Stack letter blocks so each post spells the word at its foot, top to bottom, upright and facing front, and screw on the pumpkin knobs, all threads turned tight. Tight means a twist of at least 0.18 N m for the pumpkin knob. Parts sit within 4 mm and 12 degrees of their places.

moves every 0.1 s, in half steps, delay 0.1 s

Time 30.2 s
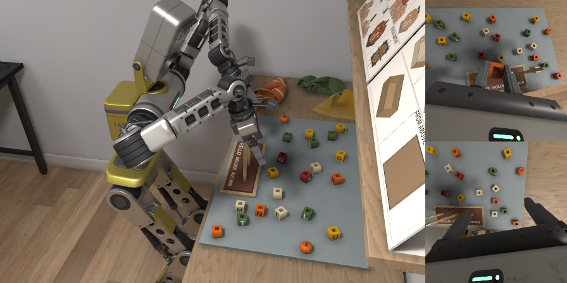C536 R529685483537593500499500400110e448654449 L531694553557576469453500412029e499630637

L485494465500466500500e485476419
L486494471500472500500e482480434
L490496479500480500500e485488451
L495500489
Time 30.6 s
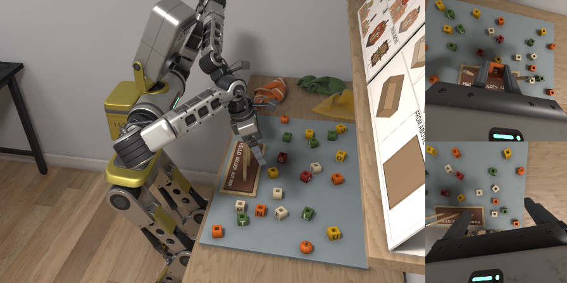C536 R529685483538593500499500400110e448653449 L528693546562577484475500403029e496626622

hold
R500500500 L500500500500500500500
hold
L500502500
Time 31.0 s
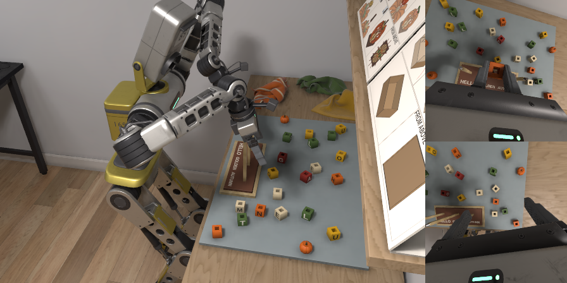C536 R529685483538593500499500400110e448654449 L527693546563577486477500403029e495626621

L502510501
L502522501
L502530501499498502500
L500532500
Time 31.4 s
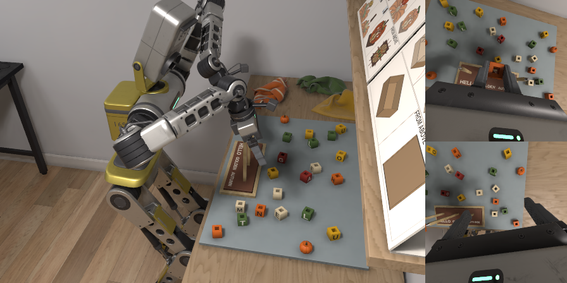C536 R529685483537593500499500400110e448654449 L527696546563577486477500403029e496626620

L500536500500500500500
L500544500
L500560500e509506470
L500578500e512512458
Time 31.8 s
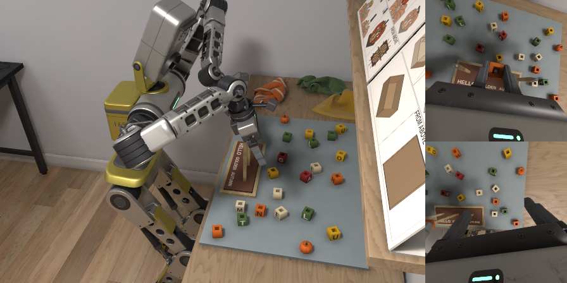C536 R529685483538593500499500400110e448653449 L528708546562577486478500402029e499628615

L500588500e518520449
L500590500e522526444
L500590500e524532444
L500588500e527540443
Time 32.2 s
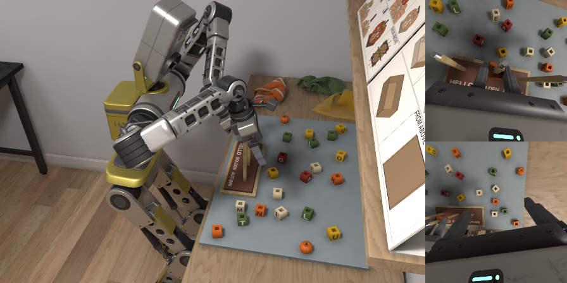C536 R529685483538593500499500400110e448654449 L528725546563577486478500402029e503633603

L500578500e525540449
L500566500e534546465
L500550500e540548484
L500532500e527534492
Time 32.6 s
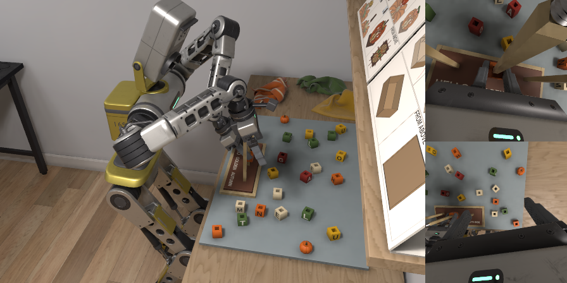C536 R529685483538593500499500400110e448653449 L528743546562577486478500402029e511644595

L500514500
hold
L500500500
hold
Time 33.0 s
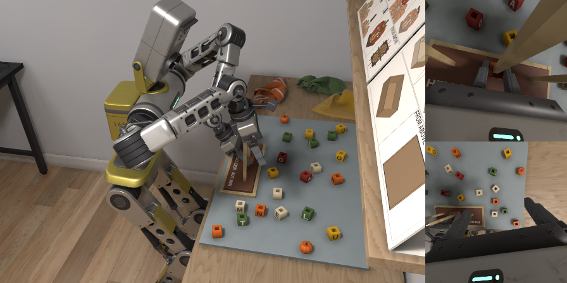C536 R529685483537593500499500400110e448654449 L528745546563577486478500402029e512646594

L500500500500500500518
hold
hold
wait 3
R507520500501492496460 L500472500
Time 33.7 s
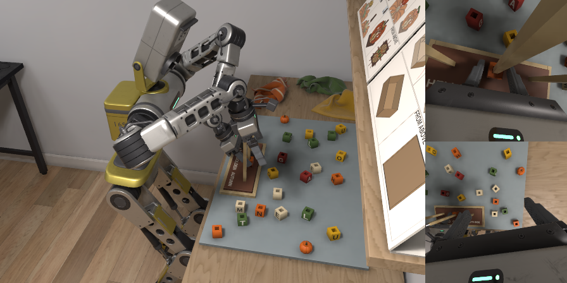C536 R529685483537593500499500400110e448654449 L528745546563577486478500402047e512646594

R517542500501482491460 L500440500
R523568499504476488460 L500414500
R527588499506474485477e488550475 L500400500e465446561
R527596499506472485500e487552476 L500394500e462450561
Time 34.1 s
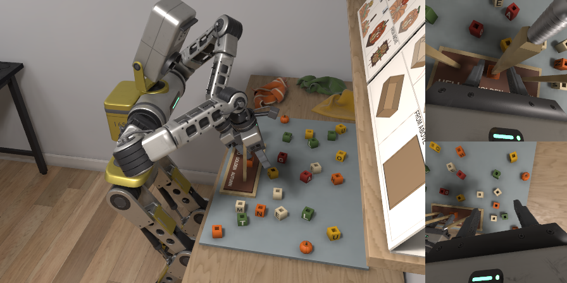C536 R534699483545589509516502401047e447662444 L527727546562577486478500402047e507636605

R527596499504470483500e490552479 L500394500e467462562
R527596499504470483500e494550484 L502394501e472470558
R527596499504470483500e497546486 L502398504e476478556
R524596500506472485500e502548490 L508418523501504503500e488490567
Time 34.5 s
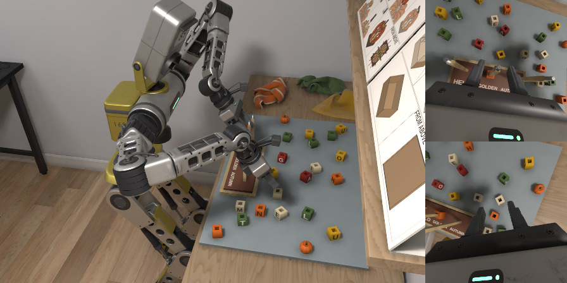C536 R540718483551583521536502407047e446673440 L527706546562577486478500402047e500629618

R523592499506474485500e508548491 L517444549504510505500e498504587
R520574499504480488500 L528468575504514508500e507520605
R513554499503486492500 L532486590505516511500e510538619
R506528502 L534496599506518512500e506550621
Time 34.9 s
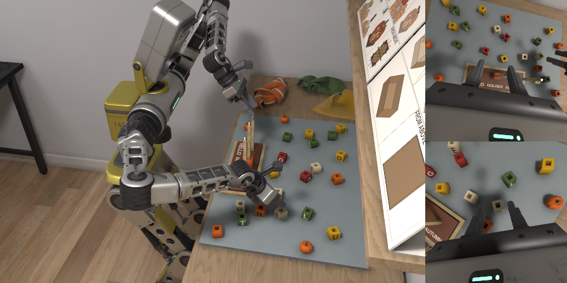C536 R544738483554577534553500415047e448681439 L533695561556581482468501405047e501633641

L534496599506518512500e498558615
L532494600506518512500e489564607
L532496600508518513500e484568593
L534494599508518513500e479566580
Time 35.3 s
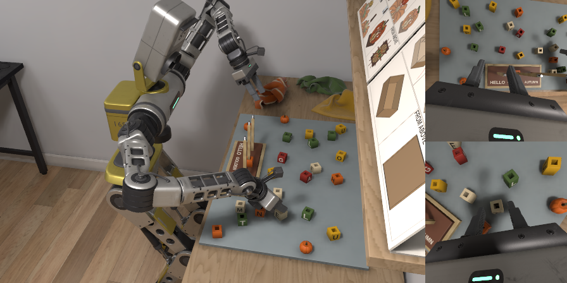C536 R545739483554576535553500415047e449681439 L539694581546586479457501410047e499647666

L534494599506516512500e478562567
R500500500 L534494599506516512500e478558556
L531494595506518512500e480550542
L526494579506514509500e482534529
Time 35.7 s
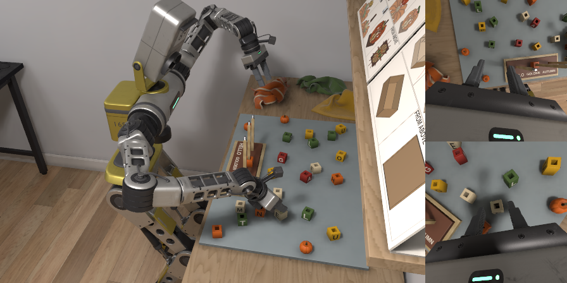C536 R545739483554576535553500415047e449681439 L547693603535591477445500417047e494660679

L519494560505510506500
L510496531503506502500
L504500508
hold
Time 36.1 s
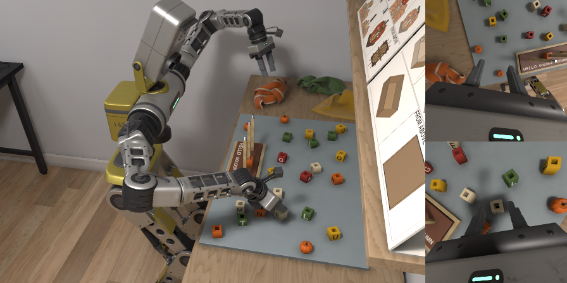C536 R545739483554577535553500415047e449681439 L550692613530593476439499421047e492664681

hold
hold
hold
R510520507
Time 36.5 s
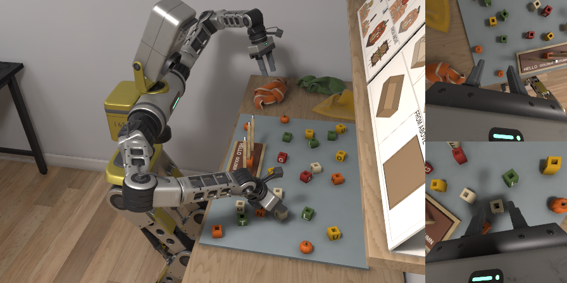C536 R545739483555576535553500415047e449681439 L550692613530593477439500421047e493663681

R517540514
R517544514 L502500501
R513538509498500499500
R508534506
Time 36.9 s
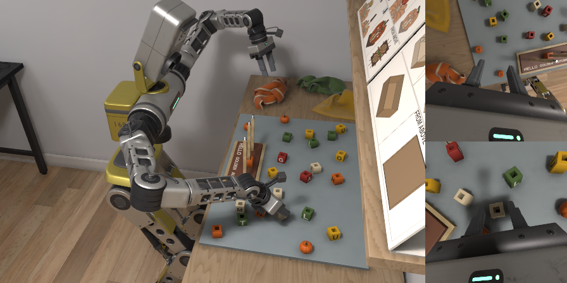C536 R548748486554577534553500415047e455682440 L550692613530593477439500421047e493663681

R505530503
R503518499
hold
hold
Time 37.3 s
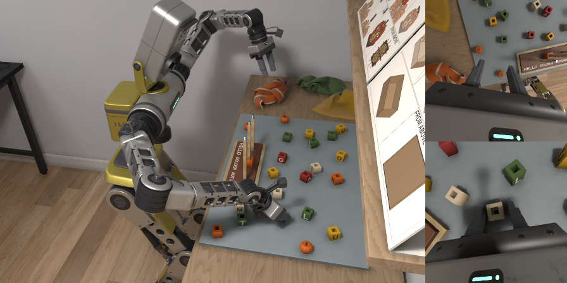C536 R549752486555577534553500415047e457684441 L550692613530593477439500421047e493663681

R499500502500498500460
R500500500500498500460
R500500500500500500460
R500500500500502500490
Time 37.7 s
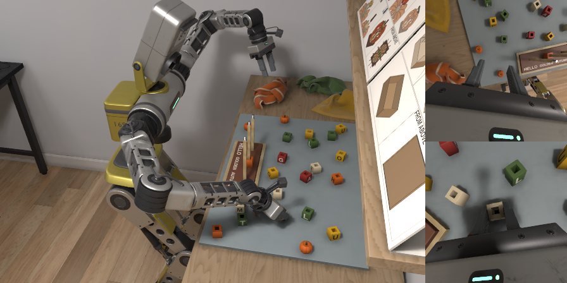C536 R549752486554577534554500416029e457684441 L550692613530593477439500421047e493663681

R500500500500500500490
R500500500500500500490
hold
hold
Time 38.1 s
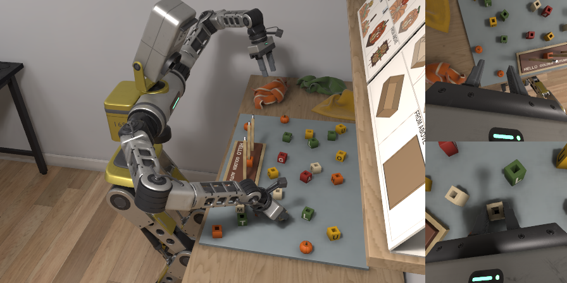C536 R549752486555577534553500415029e457684441 L550692613530593477439500421047e493663681

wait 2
R498472506
R495444514500504500500
R489426529500512500500e487466501
R484418545502518501500e492460504
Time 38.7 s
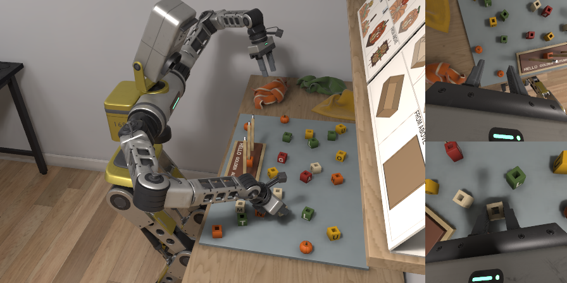C536 R548744488555576533551500414029e454680441 L550692613530593477439500421047e493663681

R482414553500520500500e497458508
R481416555500520500500
R480416557502520501500
R480418557502522501500
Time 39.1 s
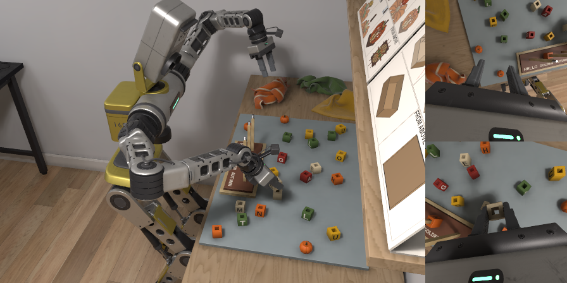C536 R544725500560576524538500407029e455671443 L550692613530593477439500421047e493664681

R478422560500524500500
R477426564500524500500e528434537
R476430569500526500500e533424547
R473438574502528501500e537422560
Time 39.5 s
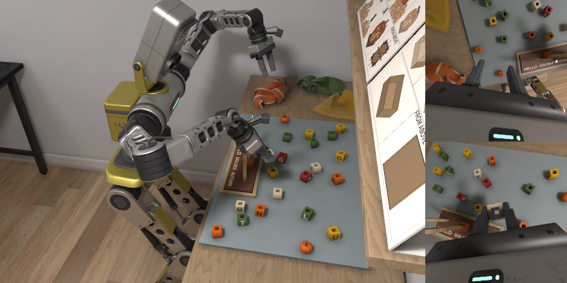C536 R539707513563576513520499402029e461656451 L550692613530593477439500421047e493663681

R472446578502530501500e537422572
R470454582500532500500e537424587
R468470588500532500500e537428601
R468486588502532501500e534436612
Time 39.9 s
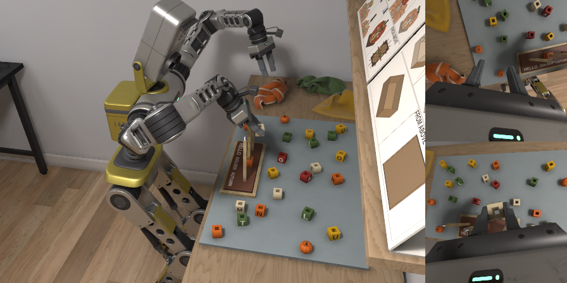C536 R531695534564576496494499400029e469639470 L550692613530593477439500421047e493663681

R473496574503528499500
R480500554501520498500
R489502526500510500500
R497502508
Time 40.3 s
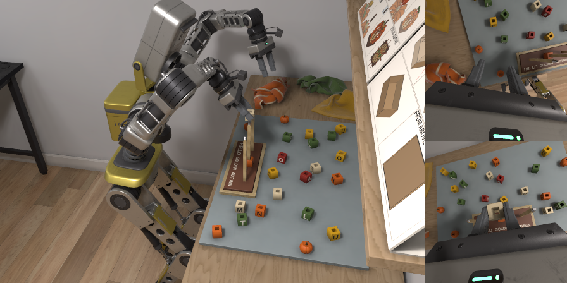C536 R527695546563576486478500402029e474632487 L550692614530593477439500421047e493663681

hold
hold
R503510499
R504520501
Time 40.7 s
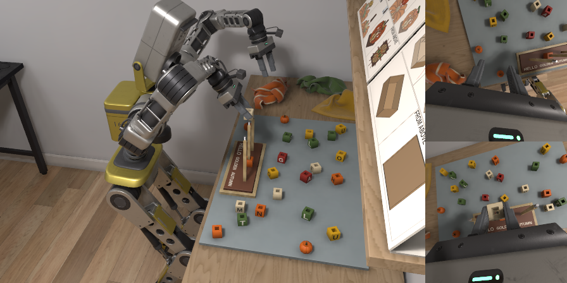C536 R527696546563576486478500402029e474632487 L550692613530593477439500421047e493663681

R504526501
R503528499
R500530500
R498534499
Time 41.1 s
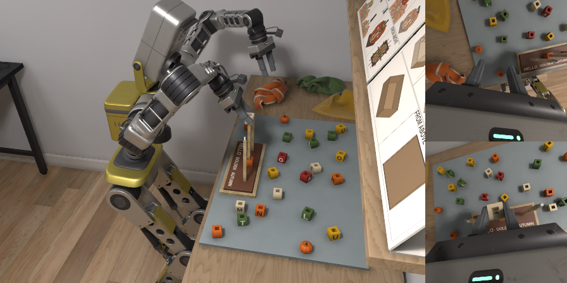C536 R528701546563576486478500402029e477634488 L550692613530593477439500421047e493663681

R500546500
R500562500e525512520
R500574500e531516526
R500580500e537524528
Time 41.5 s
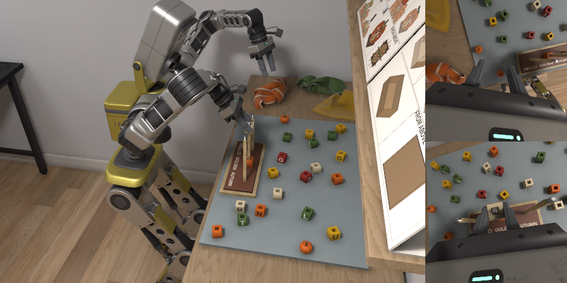C536 R527713546563576486478500402029e483637492 L550692613530593477439500421047e493663681

R500582500
R500580500
R500570500
R500556500
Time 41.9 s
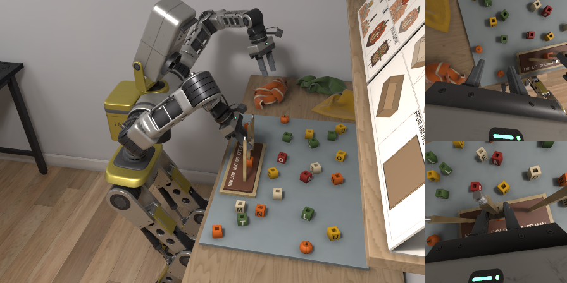C536 R527731546563576486478500402029e492645498 L550692613530593477439500421047e493663681

R500540500e519520518
R499528502e511512515
R500514500
hold
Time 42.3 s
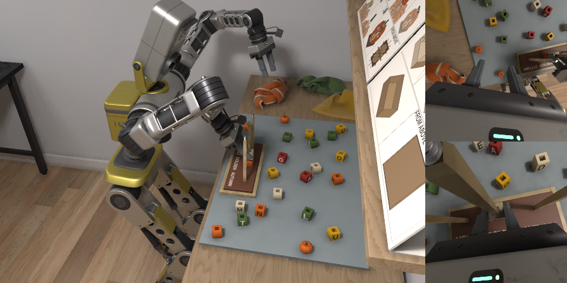C536 R527739546563576486478500402029e495648501 L550692613530593477439500421047e493663681

hold
R500500500500502500518
hold
R500500500500500500500
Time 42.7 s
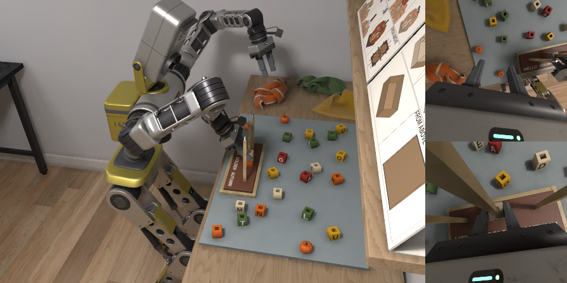C536 R527739546563576486477500403047e495648501 L550692613530593477439500421047e493663681

hold
hold
hold
R500470500 L520510482498500499500
R500440500 L541520462498500496500
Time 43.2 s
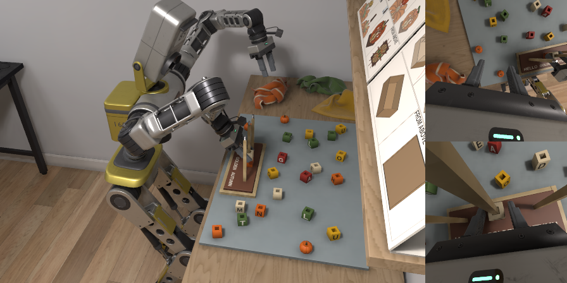C536 R527735546563576486478500403047e494647500 L553693611530592476439500421047e494663680

R500416500 L555534448496498492500
R500402500e445450467 L563546441494498491500
R500394500e442454467 L567550439493500493500
R501394498e446464465 L567550439494500491500
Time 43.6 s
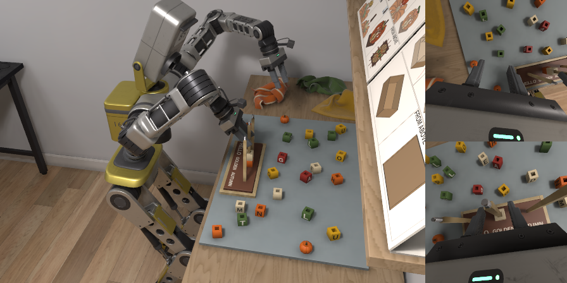C536 R527716546563576486478500403047e482637493 L565702599535590473440500420047e503660672

R501398488499498502500e448476459 L568552437492498490500
R498406474499496504500e452486447 L568552437492498490500
R496436443500490507500e452508418 L568552440494498491500
R493470415500484510500e450532393 L568552440494500491500
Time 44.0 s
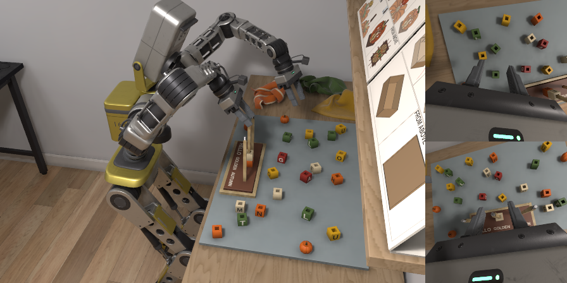C536 R527696539561578488482499402047e471634479 L580713586541586470441500420047e514661660

R492488399500480514500e445550386 L568552437494500491500
R490494396499480516500e441560396 L568550437492498490500
R490494396500480514500e439564409 L568550437491498492500
R491494397500480514500 L568550440494498491500
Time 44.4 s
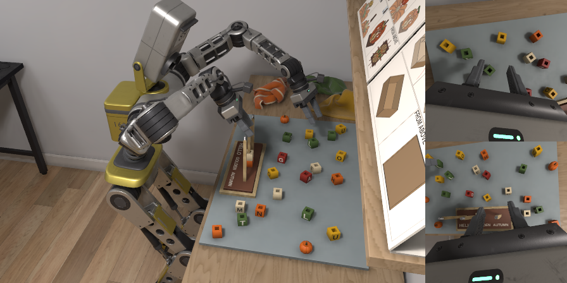C536 R524693514552585499499499400047e458647456 L597726570547581466441500419047e524667646

R491494397498480513500 L568552440494498491500
R489494397498480513500 L564552442494500491500e529544427
R489492397500480514500 L551546455494500491500
R489494400500482514500 L536534469
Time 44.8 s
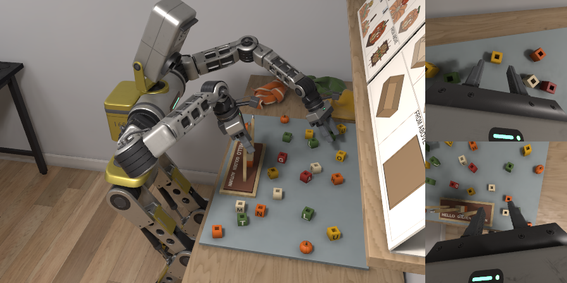C536 R522692490542590506514500401047e446662444 L609737559551577463441500419047e531676630

R491494418498484513500 L520518485
R495496441497488508500e483512493 L506506495498498499500
R497496469498494503500
hold
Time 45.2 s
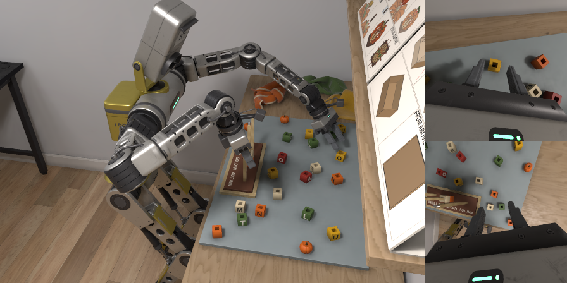C536 R521691480537593509522501402047e442666442 L610739557552577463442500419047e532679627

L501500503
hold
hold
hold
L509520494500502500500
